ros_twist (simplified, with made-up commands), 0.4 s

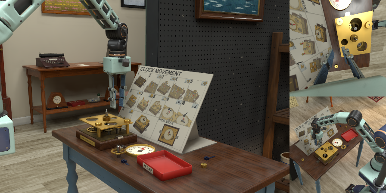R 556 224 135, 1 1 -100, -99 -17 -1, 33. Base. Camera -32 -847 395, 55 81 -19, 83 -56 1

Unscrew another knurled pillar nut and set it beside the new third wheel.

twist: {linear: {x: -0.030, y: -0.184, z: 0.035}, angular: {x: 0.01, y: 0.01, z: -2.01}}
gripper: {position: 0.033}
cmd_vel: {linear: {x: 0.000, y: 0.000}, angular: {z: 0.000}}
